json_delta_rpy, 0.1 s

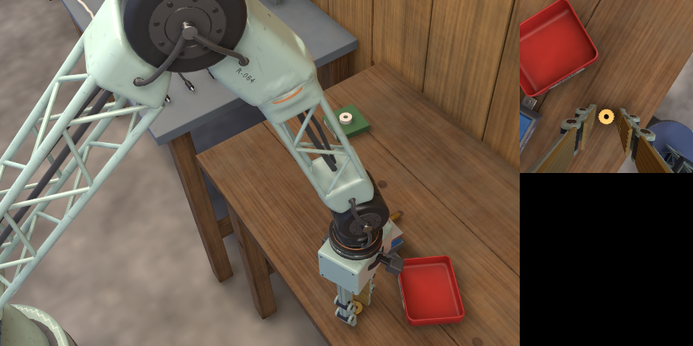R 652 -182 25, 0 0 -100, -92 -39 0, 42. Camera 313 -652 1140, 24 60 -76, 86 -50 -12

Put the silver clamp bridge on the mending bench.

{"arm": {"position": {"x": 0.6, "y": 0.8, "z": 11.8}, "rotation": {"roll": 0.0, "pitch": 0.0, "yaw": -0.9}}}
